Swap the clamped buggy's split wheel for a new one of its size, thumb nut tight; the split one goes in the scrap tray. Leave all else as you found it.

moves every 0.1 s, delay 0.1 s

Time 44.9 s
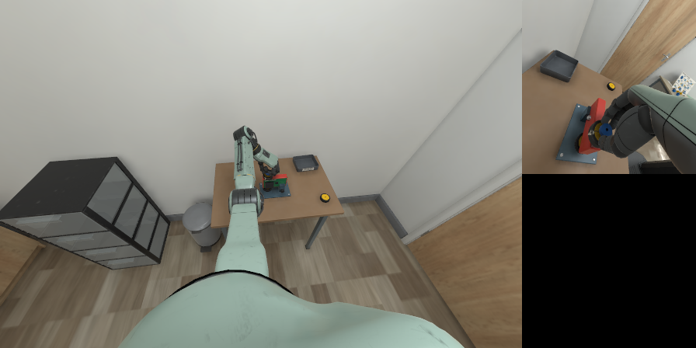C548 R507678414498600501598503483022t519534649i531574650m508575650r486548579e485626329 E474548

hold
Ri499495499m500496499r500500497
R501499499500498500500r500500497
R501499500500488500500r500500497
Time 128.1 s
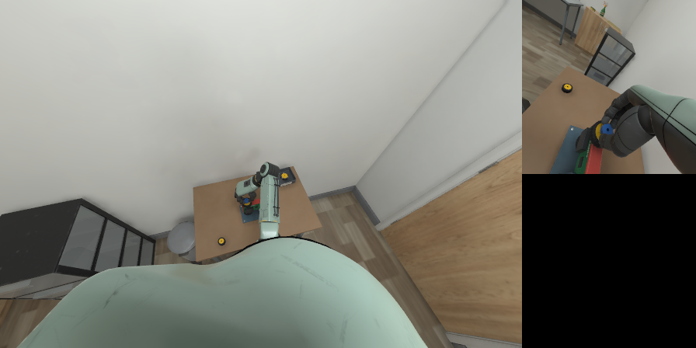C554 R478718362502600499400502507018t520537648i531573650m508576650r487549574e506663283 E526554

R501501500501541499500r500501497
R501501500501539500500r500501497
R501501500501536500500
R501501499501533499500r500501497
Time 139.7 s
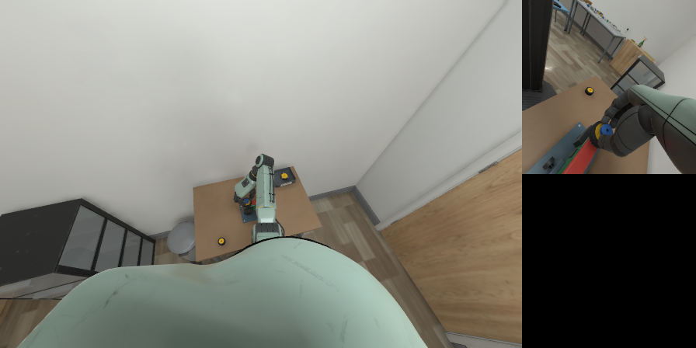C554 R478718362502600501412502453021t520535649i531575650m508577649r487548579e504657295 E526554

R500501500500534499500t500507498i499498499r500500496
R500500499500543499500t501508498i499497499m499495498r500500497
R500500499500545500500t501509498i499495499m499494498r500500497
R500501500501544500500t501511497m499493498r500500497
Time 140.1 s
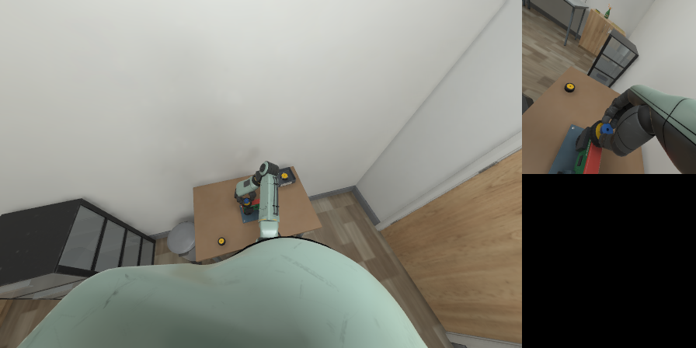C554 R478718362503600499400503502019t519538648i530575649m508577650r487548574e505663284 E526554

R500501500501542500500t501513496i499494498m500492497r500501497
R500501500501539500500r500501497
R500501500501536500500t501513496r500501497
R500501500501534500500
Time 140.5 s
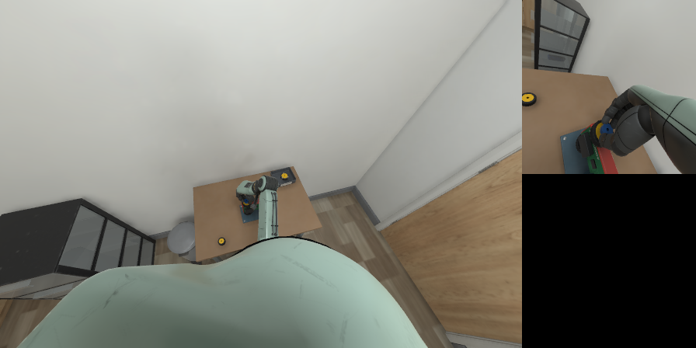C554 R478718362502600498420503560018t520538648i531574649m508576650r487549570e505668265 E526554

R500501500500533500500r500501498
R500501500500531499500
R501501500501528499500
R501501500501527500500r500502499
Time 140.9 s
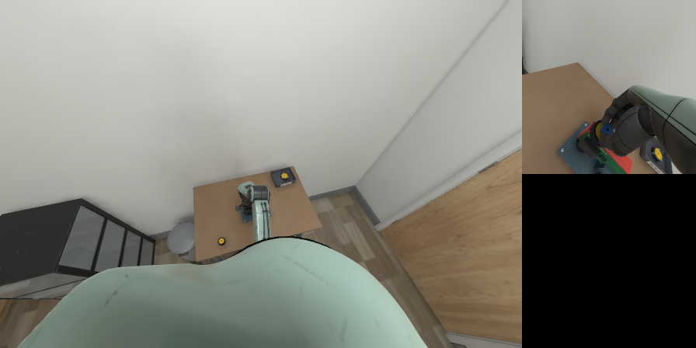C554 R478718361501600497458503591018t520538648i531574649m508576649r487550568e504670254 E526554

R501501500500528500500
R501501500500528499500
R501501500500527499500
R501501499500527500500
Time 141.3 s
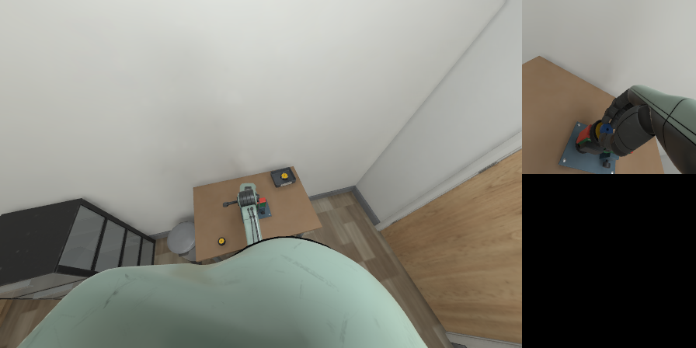C554 R478718362500600498493502600018t520538648i531574649m508576649r487552567e504670250 E526554

R501501499500528500500
R501501500499530499500
R501501500499531499500
R501501499499532500500
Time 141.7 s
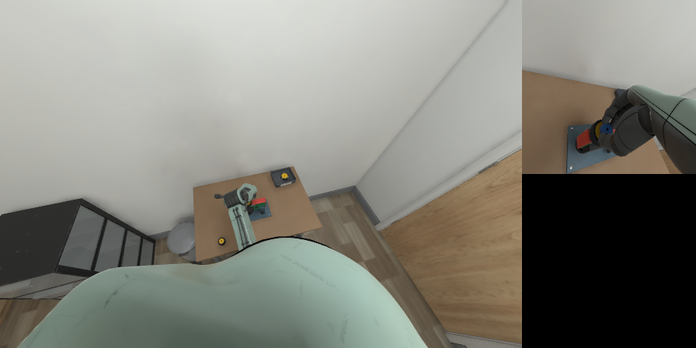C554 R478718362499600498541502591018t521538648i531575649m508576649r487552567e502670253 E526554

R501501499499535500500
R501501499499537499500
R501501499499539499500
R501500499499542500500
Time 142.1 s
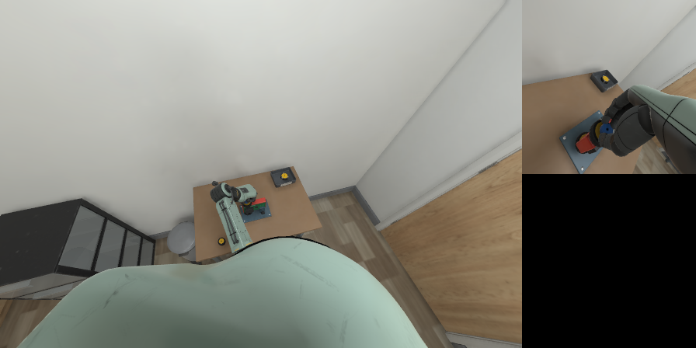C554 R477718362498600499578502562018t521538648i531575649m508576649r487552567e496668263 E526554

R500500499499534500500t499507498i500497499m500496498
R501500499499517500500t500501500i500499500m500499500
R501499498499504500500t500499500i500501500m500501500
R500499498499499500500
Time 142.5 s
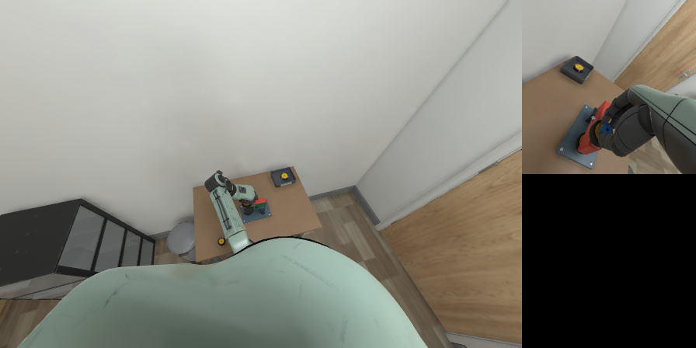C554 R478718361498600500598502520020t521536648i531575649m508576649r487552567e489665274 E526554

R500500499499490500500i500502500m500501500
R500501500500473500500t499500500m500502500
R500500500500461501500t499497500i500504500m500504500
R501499499500459501500
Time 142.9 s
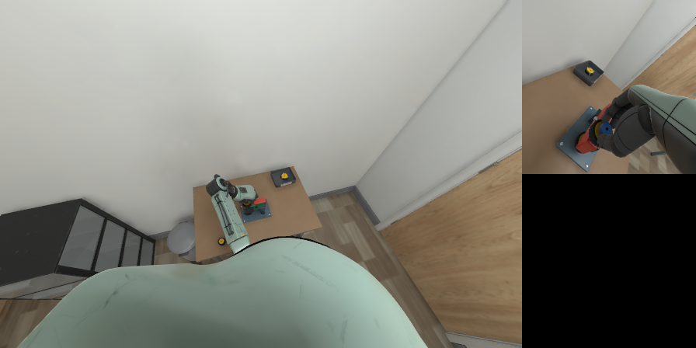C554 R478718361498600498589502545024t521535648i531578650m508578649r487552567e492666270 E526554

R500499500501460501500
R499500501501462501500r500499502
R499500501501466500500t499499500r500498505
R500499501501468500500m500501500r500499506
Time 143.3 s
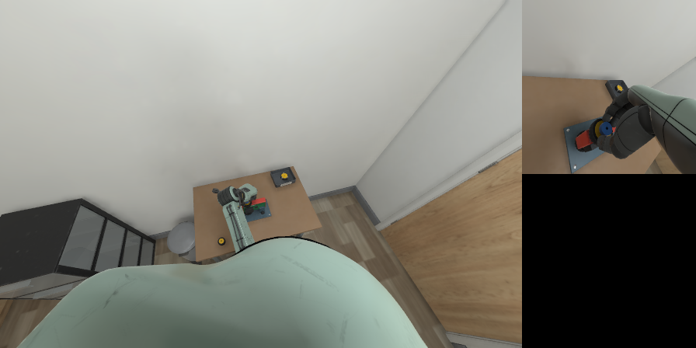C554 R478718361499600497550503587029t521533648i531580649m508581649r487551568e499670257 E526554

R500499500501469501500t499498500i500501500r500499506
R500498500502470501500r500499506
R501499500501471501500r500499505
R501499501501471501500r500499504
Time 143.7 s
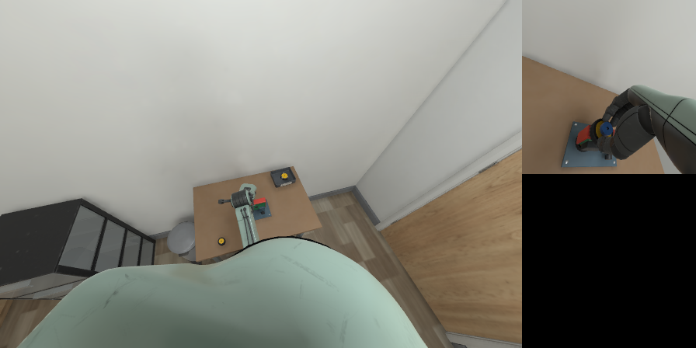C554 R478718361501600497506503600032t520531648i531581649m508582649r487549576e503670251 E526554

R500499501501471501500
R500499501501472501500
R500499501500472501500
R500500500500471501500r500500501
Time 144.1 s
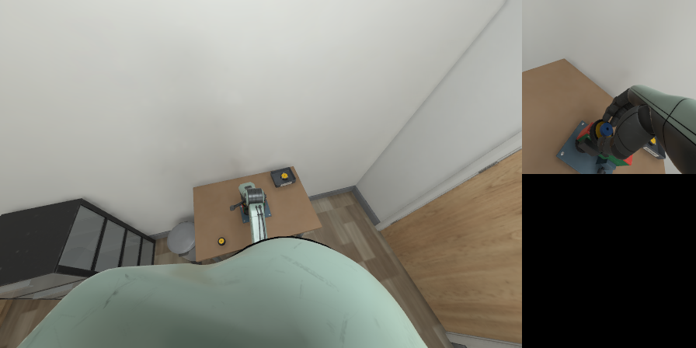C554 R478718361501600498463502593032t520531648i531581650m508582649r487549579e504670251 E526554

R500499501500470500500
R501499501500469500500
R501499501500468501500
R501500500499465501500
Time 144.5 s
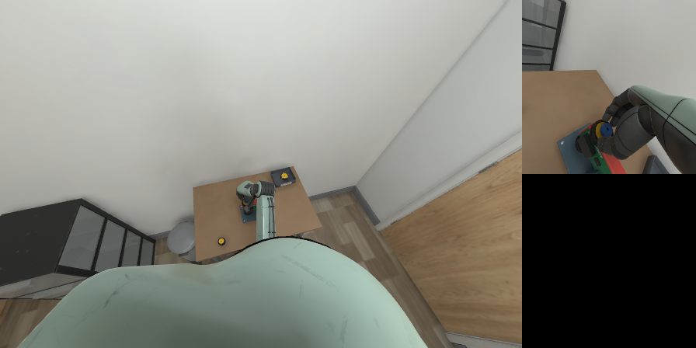C554 R478718361502600499425502566032t520531648i531581650m508582649r487549580e504669259 E526554

R500500500499462500500
R500499501499459500500
R501499501499456500500
R501499501499455500500t500503500i500498500m500497500
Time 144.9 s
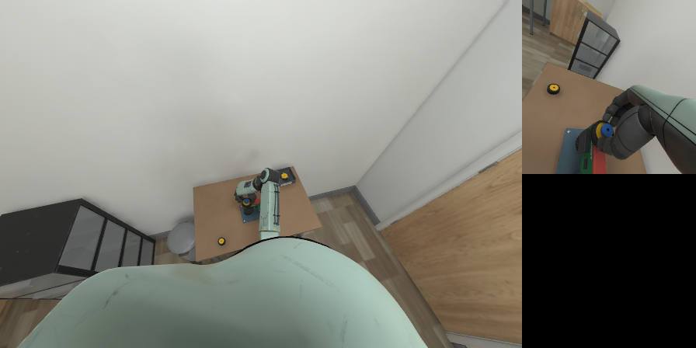C554 R478718361502600500401502512032t520531648i531581650m508582649r487549580e506666275 E526554

R500499501499456500500t500506500i500494500m500494500
R499499501499463500500t500509500i500491500m500491500
R499499500499480500500t500504500i500496500m500496500
R500499500t499499500i500501500m500501500
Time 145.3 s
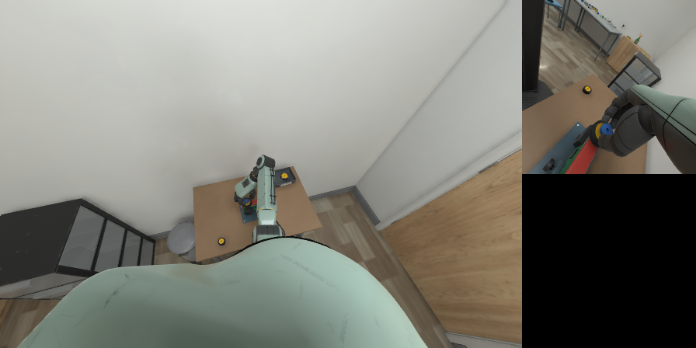C554 R478718362501600502411502455021t520535649i531576650m508576650r487549580e504658293 E526554

Rt500504498i499499499m500499499r500500499
R500500500500500499500t500511497i499496499m500496498r500500496
R500500500t501509498
Rt500506499i500497500m500497499r500500496
